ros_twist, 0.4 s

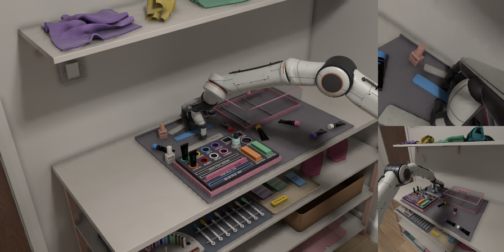R 904 -49 5, 1 1 -100, 89 -46 0, 23, tips 23 35 154, 24 97 155, 9 62 106, -14 57 94, -30 55 85. Base. Camera 153 1184 931, 45 -72 -52, -86 -51 -5

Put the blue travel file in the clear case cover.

twist: {linear: {x: 0.000, y: 0.000, z: 0.000}, angular: {x: 0.00, y: 0.00, z: 0.00}}
gripper: {position: 0.016}
thumb: {thumb_x: 0.002, thumb_y: 0.015, thumb_z: 0.000}
index: {index_x: 0.001, index_y: -0.011, index_z: 0.001}
middle: {middle_x: 0.000, middle_y: 0.000, middle_z: 0.000}
ring: {ring_x: 0.000, ring_y: 0.000, ring_z: 0.000}
little: {little_x: 0.000, little_y: 0.000, little_z: 0.000}
cmd_vel: {linear: {x: 0.000, y: 0.000}, angular: {z: 0.000}}
